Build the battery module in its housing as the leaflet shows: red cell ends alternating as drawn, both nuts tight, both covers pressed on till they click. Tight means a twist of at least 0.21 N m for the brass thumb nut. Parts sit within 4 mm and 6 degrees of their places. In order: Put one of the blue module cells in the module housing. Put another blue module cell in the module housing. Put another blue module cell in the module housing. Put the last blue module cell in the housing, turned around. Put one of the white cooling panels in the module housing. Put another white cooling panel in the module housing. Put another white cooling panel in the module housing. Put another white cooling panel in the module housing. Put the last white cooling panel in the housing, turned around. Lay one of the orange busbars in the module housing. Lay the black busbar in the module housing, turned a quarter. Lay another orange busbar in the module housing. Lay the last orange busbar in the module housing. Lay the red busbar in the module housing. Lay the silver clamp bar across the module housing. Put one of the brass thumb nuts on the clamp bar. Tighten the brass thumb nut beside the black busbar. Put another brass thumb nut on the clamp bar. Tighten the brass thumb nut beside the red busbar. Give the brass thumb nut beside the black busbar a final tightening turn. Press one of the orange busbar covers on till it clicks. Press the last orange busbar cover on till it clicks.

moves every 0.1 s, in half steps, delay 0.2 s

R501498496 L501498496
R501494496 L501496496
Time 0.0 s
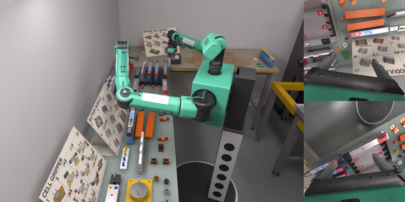C533 R543688689499600500465500407110e619674723 L456681603500600499465500406110e468665520

R501488496e496492501 L501488496e501492504
R501478496e497480501 L501476498e501480504
R503466497e498468499 L503466497e499468502
R503458497e498460499 L503458497e499460502
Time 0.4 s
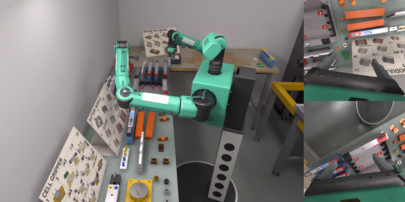C533 R543686689499600500465499406110e618672723 L456678603500600499465500406110e468662520

R501450496e496454501 L501452496e499452502
R501442498e491452501 L501442496e501448504
R501442498e491454501 L501442496e501450504
R501446496e494454500 L501446498e501452504
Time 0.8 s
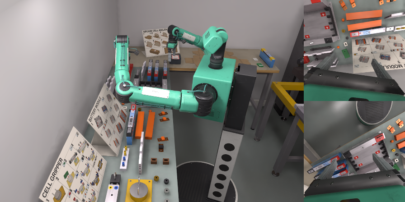C533 R543675689499600500465500406110e618662723 L456668603500600499465500406110e468652520

R501450496e496454501 L501452496e501456504
R501452496e496456501 L501454496e501456503
R501460498e496464501 L501460496e501462504
R501464498e496468501 L501464496e499466502
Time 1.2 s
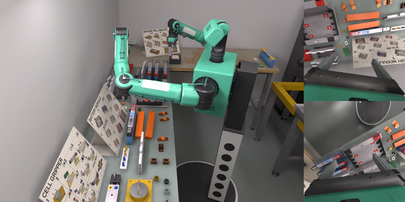C533 R543665688499600500465499406110e618652723 L456658603500600499465500406110e468642520

R501458496e496462501 L503460497e499460502
R501454496e496456501 L503454497e499456502
R503452497e498454499 L501452496e501456503
R503460497e498460499 L501460496e501462504
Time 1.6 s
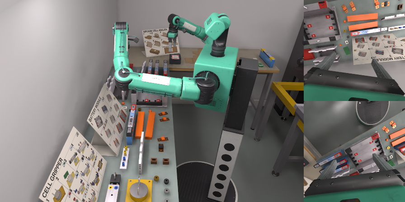C533 R543658689499600500465499406110e618646723 L456651603500600499465499406110e468636520

R501460496e496466501 L501462496e499464502
R501458496e494462500 L501458496e499460502
R501454496e496456501 L501456496e499456502
R501452496e496454501 L503452497e501454504
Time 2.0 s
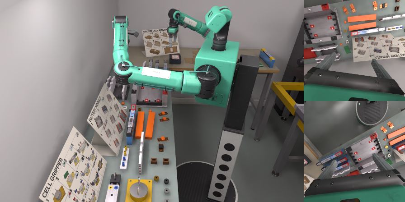C533 R543648689499600500465499406110e618635723 L456641603500600499465500406110e468625520

R501450496e496454501 L503450497e501454504
R501452496e496456501 L503452497e501454504
R501456496e496458501 L501456496e499458502
R501460496e500458500 L501462496e499460502
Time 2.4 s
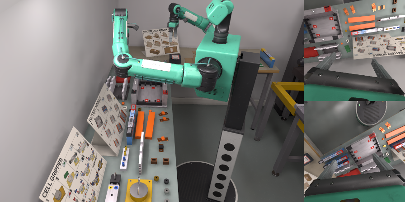C533 R543638689499600500465499406110e618625723 L457631603500600499465500406110e468615520

R501468496e502462501 L501470496e500466500
R503480497e500476500 L501480496e499480502
hold
hold
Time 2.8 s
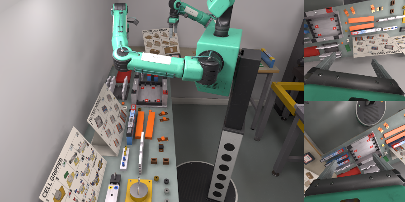C533 R543632689499600500464500407110e619618723 L456625603500600499466499406110e468608520

hold
hold
hold
B500500501
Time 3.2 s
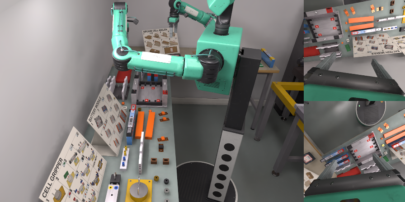C533 R543632689499600500465500407110e619617723 L456625604500600499465500406110e468608520

B500500510
R501496496 B500500525
B500500542
B500500555
B500500563
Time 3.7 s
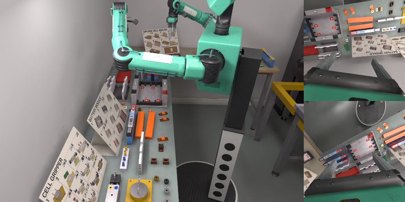C533 R539632687499600500468499405110e613617724 L455624599500600499469499405110e470608515

B500500565
B500500562
B500500553
B500500539
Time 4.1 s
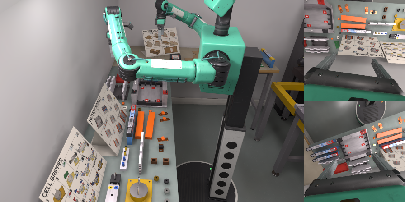C533 R517631672499600500485500401110e584617722 L450625571501600500486500401110e479608492

B500500522
hold
hold
hold
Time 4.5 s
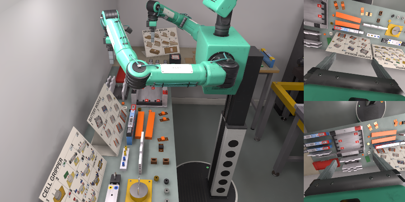C533 R504631661499600500497500400110e565617719 L450624552501600500498500400110e488608478

hold
hold
hold
hold
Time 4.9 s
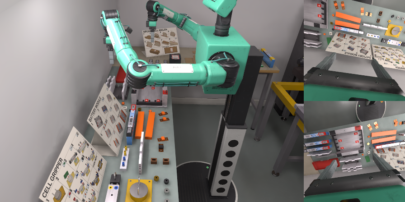C533 R504631662499600499497499400110e565617719 L450624553501600499498499400110e488608478

hold
R504500501500502500497 L506500494
R509516518500508500500 L515508473e509492465
R515534539500516500493e555498512 L528520446e519476428
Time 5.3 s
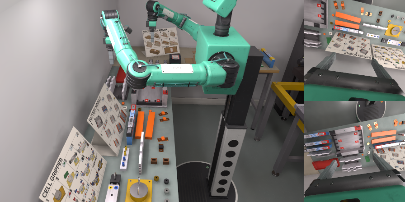C533 R504631661499600500497500400110e565617719 L450624553501600499498500400110e488608477

R524552561500526500500 L544530418e535462394
R531564578502534501494 L557536399e549456377
R534574587502538501500 L562544388e562460375
R529574590500538500495 L560544389e563492386
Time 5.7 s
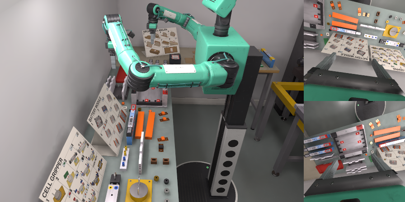C533 R507641672500600499482499402096e583615722 L456630541500600499498499400110e496601456

R527578591500538500500 L556546388e565520393
R526580593502540501494 L556548388e569534399
R529578592502540501500 L558546388e579532400
R532576588502538501494 L560544387
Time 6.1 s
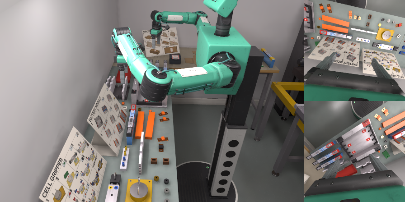C533 R512657691500600499455499411085e602609721 L469639518500600500498500400110e511603433

R532574588502538501500 L560544389
R531576590502538501495 L560546389
R529574590502538501500 L557544390
R529576590502538501494 L555544390
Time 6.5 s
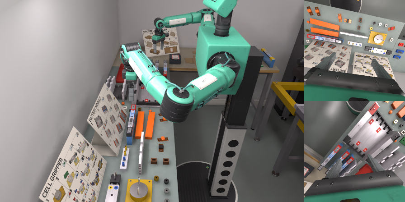C533 R518674711500600500431500427074e610605720 L482649494500600500498500400110e531610413

R529578590502538501500 L557546390500500500500
R530576588502538501495 L558544393
R528574587500538500500 L559544391
R527576589500538500494 L557544390
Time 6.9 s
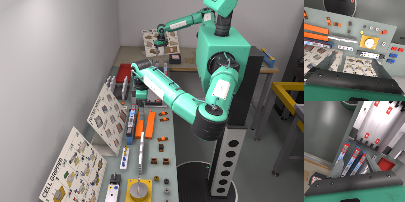C533 R523689728500600500416500446068e610604719 L492658474500600500498500400110e551614403

R527578591502538501500 L556544394
R527578589502538501495 L552542399
R526574587502536501500 L545534414e594500497
R524566580502534501497 L536526434e570502500
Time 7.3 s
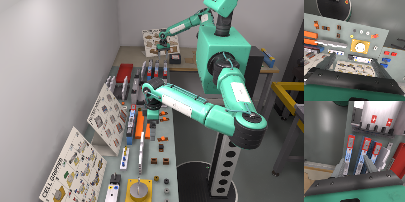C533 R529707750500600500403500476052e603608721 L506669449500600501498501400110e586615397

R519556565502528501500 L526518454e546502500
R515542551502522501500 L516510471
R510530535502516501500 L508506484
R506516521502510501500
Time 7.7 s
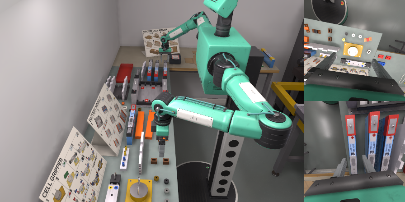C533 R533720765500600500400500496049e597613722 L512674437500600500497500400110e596615397

R504506508
hold
hold
hold
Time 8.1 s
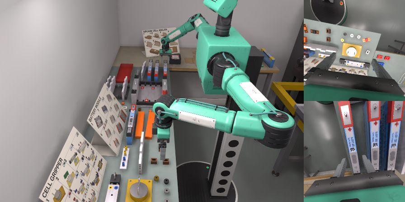C533 R534725771500600500400500505049e593616722 L513675436500600500498500400110e598615398

hold
L503498499
R501496496 L505498497
hold
hold
